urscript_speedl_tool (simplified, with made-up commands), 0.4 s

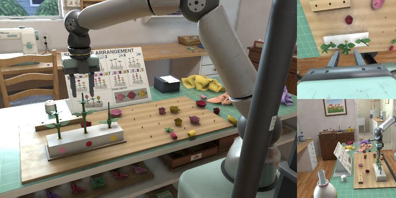R -212 307 770, 0 100 0, 90 0 44, 46. Camera 526, 1 39 92, 100 -3 0

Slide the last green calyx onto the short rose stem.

speedl(in_tool([-0.016, 0.141, -0.035, 0.00, 0.00, -0.08]), a=5)
rq_move(148)
